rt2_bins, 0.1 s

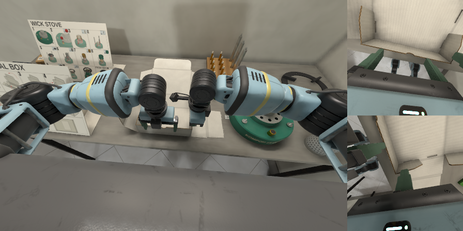R 435 -55 82, -1 0 -100, 100 -1 -1, 0. L 402 79 86, 1 0 -100, 0 -100 0, 109. Base. Head 5 58. Camera 182 6 534, 53 4 -85, 8 -100 0

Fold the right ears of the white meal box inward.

0 133 128 140 129 129 128 162 128 128 128 128 128 128 1 128 128 128 128 128
